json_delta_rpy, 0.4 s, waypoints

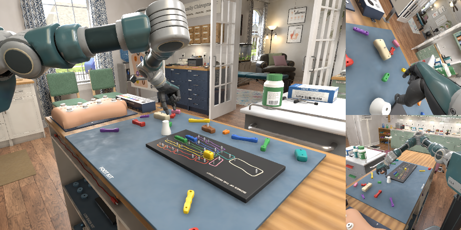R 429 -497 103, -11 -22 -97, 90 -43 0, 33, tips 15 14 125, 15 80 125, 7 44 74, -10 40 66, -21 39 60. Base. Camera -478 -523 362, 95 2 -30, 1 -100 -4

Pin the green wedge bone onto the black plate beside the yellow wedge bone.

{"arm": {"position": {"x": 35.1, "y": 13.2, "z": -38.5}, "rotation": {"roll": -0.9, "pitch": 0.5, "yaw": 2.5}, "grip": 0.34, "thumb": {"thumb_x": 0.1, "thumb_y": 0.1, "thumb_z": 0.0}, "middle": {"middle_x": 0.0, "middle_y": 0.0, "middle_z": 0.1}, "ring": {"ring_x": -0.1, "ring_y": 0.1, "ring_z": -0.5}, "little": {"little_x": 0.2, "little_y": -0.1, "little_z": 0.1}}}
